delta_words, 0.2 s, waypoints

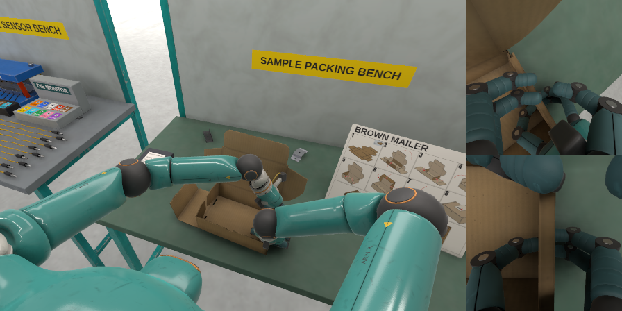R 112 746 451, 15 91 38, 94 -1 -34, 5, tips 0 -12 128, 12 11 129, -12 10 130. L 148 672 484, 48 88 -3, 54 -32 -78, 15, tips 0 19 129, 12 -17 130, -12 -10 123. Base. Camera 752, -1 65 76, 100 1 0

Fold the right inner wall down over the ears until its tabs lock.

R up 1 away 2 tipaway 0 close 5t500504498i500496499m500498500 L left 1 down 21 near 4 tipnear 1 open 15t500499501i500496502m500474517 B500500500
